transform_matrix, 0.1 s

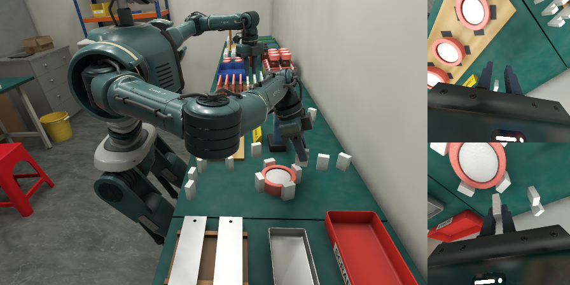R 509 -168 109, 33 -12 -94, 31 95 -1, 14. L 383 359 185, 1 -1 -100, 87 50 1, 25. Base. Camera 351 -745 513, -12 84 -52, 99 9 -8
right matrix: -0.891 0.308 0.334 0.509 0.284 0.951 -0.119 -0.168 -0.354 -0.011 -0.935 0.109; gripper: 0.014
left matrix: -0.501 0.865 0.014 0.383 0.865 0.501 -0.014 0.359 -0.019 0.005 -1.000 0.185; gripper: 0.025
base: 0.000 0.000 0.000

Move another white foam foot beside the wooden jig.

right matrix: -0.867 0.389 0.312 0.458 0.362 0.921 -0.142 -0.141 -0.342 -0.010 -0.940 0.108; gripper: 0.013
left matrix: -0.501 0.865 0.015 0.383 0.865 0.501 -0.013 0.359 -0.019 0.006 -1.000 0.186
